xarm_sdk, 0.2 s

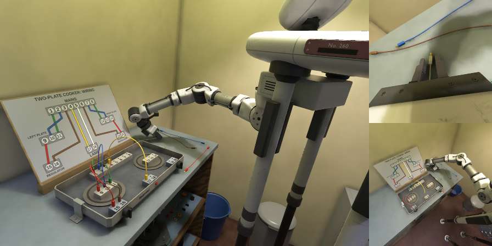R 788 186 16, 11 -70 -71, -99 -16 0, 24. Base. Camera -227 710 539, 77 -53 -35, -54 -84 9
arm.set_servo_cartesian([787.9, 185.7, 15.6, -180.0, -45.0, -80.9])
arm.set_gripper_position(186)
base.move(0.0, 0.0, 0.0)

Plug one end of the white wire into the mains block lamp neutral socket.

arm.set_servo_cartesian([787.6, 185.1, 14.6, -180.0, -45.0, -80.9])
arm.set_gripper_position(0)
